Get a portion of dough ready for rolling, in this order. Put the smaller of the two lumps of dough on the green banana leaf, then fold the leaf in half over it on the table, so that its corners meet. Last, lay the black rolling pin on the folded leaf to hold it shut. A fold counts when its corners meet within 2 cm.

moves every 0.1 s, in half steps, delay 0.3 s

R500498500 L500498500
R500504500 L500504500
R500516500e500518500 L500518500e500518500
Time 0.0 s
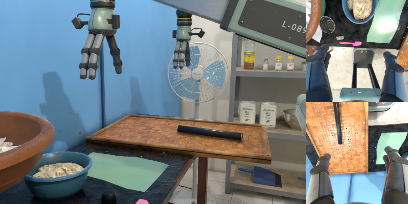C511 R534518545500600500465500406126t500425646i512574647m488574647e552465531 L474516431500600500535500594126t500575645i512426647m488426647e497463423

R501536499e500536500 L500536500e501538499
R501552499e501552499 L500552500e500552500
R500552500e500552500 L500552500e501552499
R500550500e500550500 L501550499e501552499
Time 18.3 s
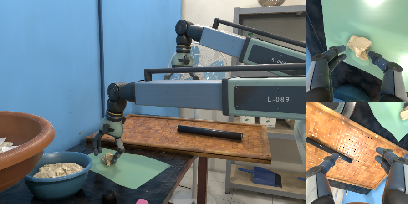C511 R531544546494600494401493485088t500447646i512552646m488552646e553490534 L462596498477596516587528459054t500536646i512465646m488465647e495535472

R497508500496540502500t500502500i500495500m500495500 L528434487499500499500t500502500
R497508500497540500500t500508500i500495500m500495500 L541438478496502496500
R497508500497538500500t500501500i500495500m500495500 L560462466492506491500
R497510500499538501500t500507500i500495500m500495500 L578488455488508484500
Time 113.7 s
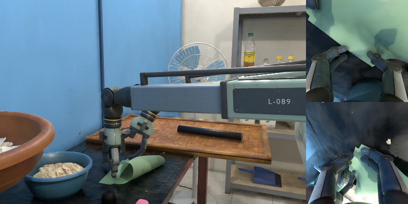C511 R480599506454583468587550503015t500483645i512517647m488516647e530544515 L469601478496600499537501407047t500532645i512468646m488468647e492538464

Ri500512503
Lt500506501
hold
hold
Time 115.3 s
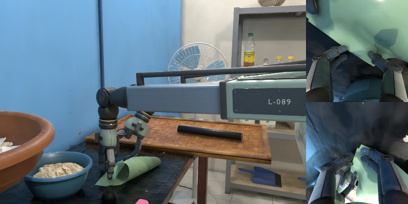C511 R475599503454583468587550503016t500483645i512517646m488516646e525545513 L466601475496600500538501407049t500535646i512468647m488468647e489538461

Lt500504501i500495501
hold
Li500494501
Ri500509504m500501501 Lt500504501
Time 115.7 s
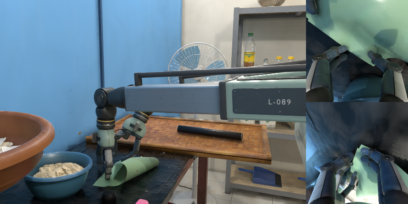C511 R473599502454583468587550503016t500483645i512517646m488516646e524545512 L465601474496600499538501407049t500534646i512468647m488468647e488538461

R496510499
R494510500
R492510500i500510503 Lt500504501
R492510500
R493510499506504500500
R496512496513506501500 Lt500504500
R497512495523510502500m500500499
R497512492526512501500
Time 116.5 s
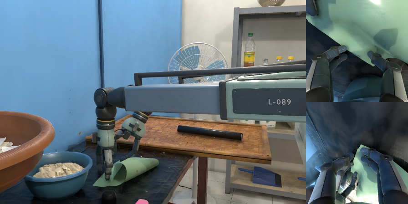C511 R473599502454583468587550503015t500483645i512516647m488516647e523545512 L465601474496600499538501407049t500534646i512468647m488468647e488538461

R497510492528512501500
R497510495526510501500i500511503 Lt500503501
R497510495520508502500m500501501
R498508496517508502500
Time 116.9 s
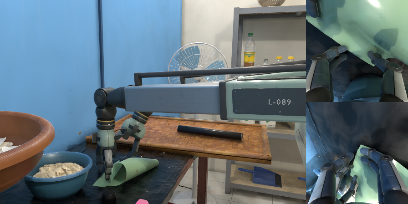C511 R472599502452585480587550504015t500483645i512515647m488516646e525544505 L465601474496600499538501407049t500534645i512468646m488468647e488538460

R500508497513506501500
R499506499510504501500
hold
hold
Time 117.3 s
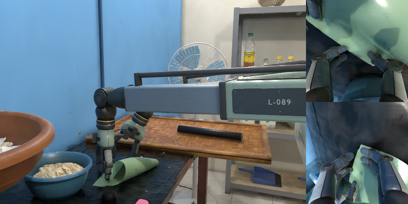C511 R472600501450587495586550506015t500483645i512516647m488516646e526543497 L465601473496600499538501407049t500534645i512467646m488468647e488538460

Ri500510502m500502501
hold
hold
R500508500503502500500 L499510499503500500500
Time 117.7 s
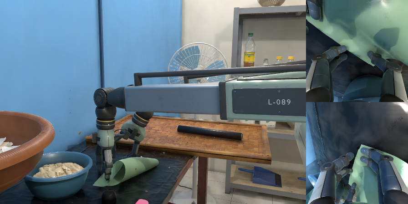C511 R472600501450586500586550507015t500483645i512517647m488515646e526543494 L465601473496600499538501407049t500534646i512467646m488468647e488538460

R499508499506504500500i500509502 L499508499504500498500
R500508497507504501500m500503501 L499504499510502498500
R499508499506504500500i500508502 L499502499513502498500i500496501
R500508500 L500500497511500499500i500501500
Rm500504502 L500500497510500501500i500504499
L497502497i500505499
